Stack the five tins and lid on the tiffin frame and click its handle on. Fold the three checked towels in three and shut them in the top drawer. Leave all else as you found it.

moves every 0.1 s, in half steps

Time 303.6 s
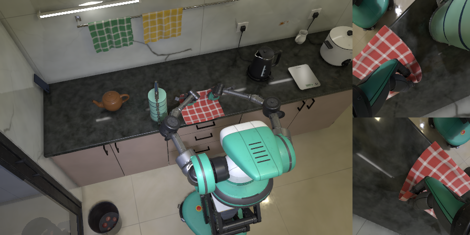C558 R562892545477543588511591459000t515541625i525547625m506549626r490543556l478541551e634831468 L515892533477543587490410542000t512458625i522452625m506450625r490457556l478458551e492821432

R498518513 L498518513
R497512508 L497514508
R498508505 L498508505
hold
L500500500
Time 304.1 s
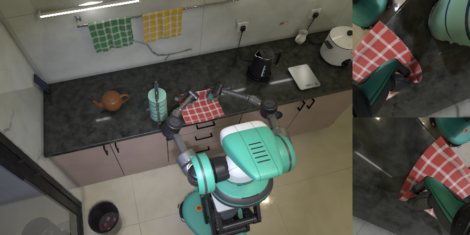C558 R562896547477542588511591459000t515541625i526547625m506549626r490543556l478541551e631833467 L514896535477543588490410541000t512458625i522452625m506450625r490457556l478458551e494824433

hold
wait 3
R500500496 L502500495e501490502
R502500490e507492501 L502500490
R505500484498502501500 L503500485499500498500
R507500478 L505500479
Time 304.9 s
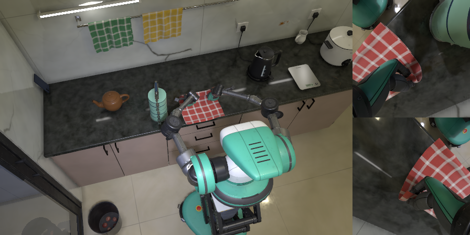C558 R562896546478543588511590459000t515541625i526547625m506549626r490543556l478541551e633831468 L514896533477543588489410541000t512458625i522452625m506450625r490457556l478458551e493822433

R508502471496500500500 L508500471497500499500
R508502467495500498500 L508500467496500500500
R508500464495500498500 L510500463495500498500
R510498463495500498500 L509500461495500498500
R509496461495500498500 L509498461495500498500
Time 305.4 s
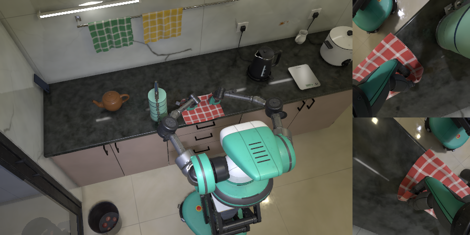C558 R564896537478546586511589455000t515541625i525547625m506549626r490543556l478541551e639831467 L517896524478546586488411545000t512458625i522452625m506450625r490457556l478458551e488820430

R509498461495500498500 L507496462493500499500
R509498461495500498500 L510496463495500498500
R510498463493500499500 L510498463495500498500
R508502464493500499500 L510504463493500499500
R508508464492500497500 L508506464492500497500e493490495
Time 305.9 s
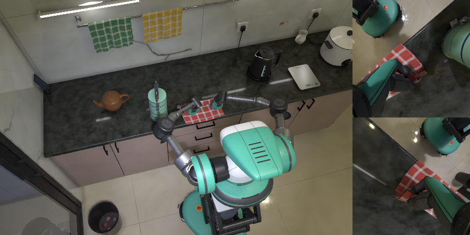C558 R567896526478551583512586450000t514541625i525547625m506549626r490543556l478541551e645830467 L519896514479551583487414549000t512458625i522452625m506450625r490457556l478458551e484818427

R508512464492500497500e511496499 L508510464492500497500
R509514466492500497500e511496499 L508512467492500497500
R509514466492500497500 L509516466492500497500
R508516467492500497500 L509516466492500497500
R508518469492500497500 L508518467490500498500
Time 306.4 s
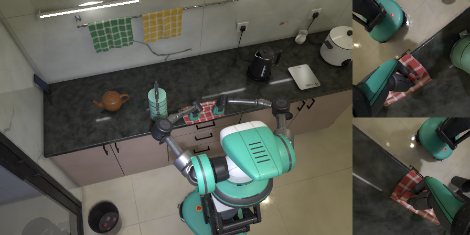C558 R569900517479557579514582445000t514541625i525547625m506549626r490543556l478541551e648830466 L522900505480557580485418555000t512458625i522452625m506450625r490457556l478458551e481817425

R508520469492500497500 L507520469490500498500
R506520472493502499500 L507520474493500499500
R504518478493502499500 L507520478493500499500
R505516484493500499500 L504516482495500498500
R504512487 L503512485495500498500
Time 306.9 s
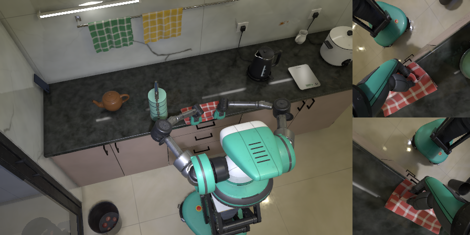C558 R571905510481563575515578439000t514541625i525547625m506549626r490543556l478541551e649832466 L524905498481563576484422561000t512458625i522452625m506450625r490457556l478458551e481819425

R502508490497500499500 L502508490
R501504493 L502504495
L501502497
hold
R500500500
hold
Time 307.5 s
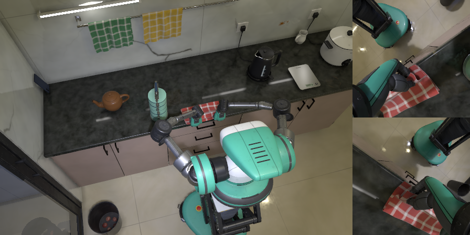C558 R571907509481564575515577438000t514541625i525547625m506549626r490543556l478541551e649832466 L524907497481564575484423562000t512458625i522452625m506450625r490457556l478458551e480819425

R501500497 L501500497
R503500489 L503498489
R508500480497498499500 L505498479
R507498478 L504498478498498501500
R504498482 L504498482
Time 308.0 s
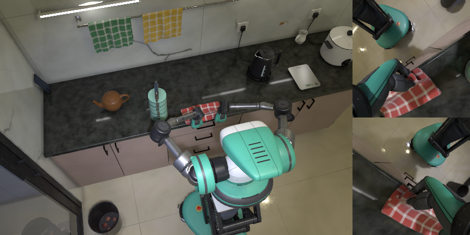C558 R573907505481565574516576438000t514541625i525547625m506549626r490543556l478541551e651832465 L525907493480564574484423562000t512458625i522452625m506450625r490457556l478458551e479819424

hold
R501500497 L501500497
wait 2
Lt506471486
Rt503521491i496494497m500492494r500499502l500500501 Lt505480491i499507497m500507495r500501502l500501501
Rt501502497i498506500m501506498r500498506l500499503 Lt503499497i502491501m500494498r500501504l501502506
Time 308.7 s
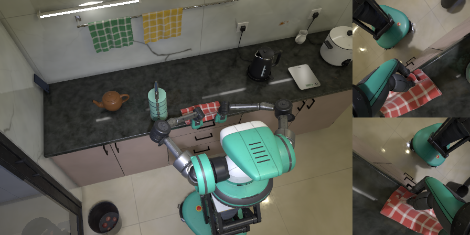C558 R573907504481565574516576437000t515541625i525549625m507550626r490542557l478541552e651832465 L525907492480564574484424562000t513458624i522452625m506450625r490458557l478459552e479819424

Rt500489499i500515501m500515499r500499506l500499505 Lt503512500i502484501m500485501r500503507l501502505
Rt500486500i500515500m499516500r500499504l500499504 Lt502515501i501482501m500485501r500502507l500501503
Rt500487501i499512500m499512501 Lt501514501i500488499m500489501r500501505l500500502
Rt500495501i499505500m499504501r500500502l500500502 Lt500505500i500496500m500497500r500500502
Rr500500502 Lr500500502l500500502
